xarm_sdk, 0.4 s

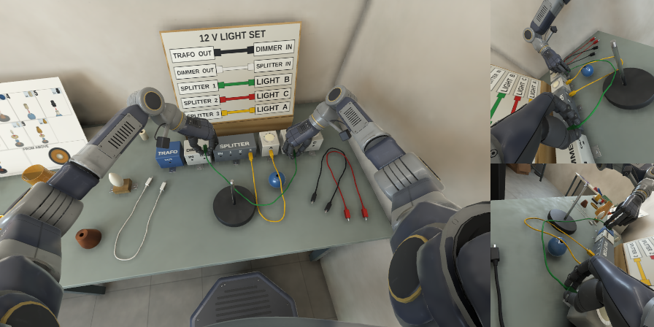R 539 -253 42, -2 0 -100, -12 99 0, 6, tips 16 36 124, 24 56 125, 6 57 125, -10 43 56, -22 42 51. L 544 56 114, 0 0 -100, -7 100 0, 6, tips 15 -34 125, 24 -53 126, 7 -57 127, -10 -43 56, -22 -41 51. Base. Camera 105 -10 688, 54 -8 -84, -14 -99 0
right.set_servo_cartesian([539.0, -253.0, 42.3, 179.7, -1.0, -172.8])
right.set_gripper_position(49)
right.move_thumb(16.4, 35.9, 124.4)
right.move_index(23.9, 55.8, 125.0)
right.move_middle(5.8, 57.0, 125.4)
right.move_ring(-10.2, 43.1, 56.1)
right.move_little(-21.7, 41.5, 51.3)
left.set_servo_cartesian([544.4, 55.8, 114.1, 179.8, 0.2, -175.9])
left.set_gripper_position(54)
left.move_thumb(15.4, -33.8, 125.0)
left.move_index(24.2, -52.5, 125.8)
left.move_middle(6.7, -57.3, 126.5)
left.move_ring(-10.1, -43.0, 55.9)
left.move_little(-21.8, -41.4, 50.9)
base.move(0.0, 0.0, 0.0)

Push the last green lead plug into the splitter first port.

right.set_servo_cartesian([544.3, -254.5, 43.7, 179.7, -0.9, -172.8])
right.set_gripper_position(0)
right.move_thumb(17.9, 58.9, 115.3)
right.move_index(21.4, 45.4, 120.8)
right.move_middle(5.0, 46.2, 120.4)
right.move_ring(-10.6, 42.8, 55.5)
right.move_little(-21.3, 41.5, 51.3)
left.set_servo_cartesian([544.1, 55.6, 114.3, 179.8, 0.2, -176.0])
left.set_gripper_position(0)
left.move_thumb(16.3, -48.2, 120.8)
left.move_index(22.1, -46.1, 123.1)
left.move_middle(6.0, -48.5, 122.5)
left.move_ring(-10.2, -42.7, 55.8)
left.move_little(-21.3, -41.2, 51.0)
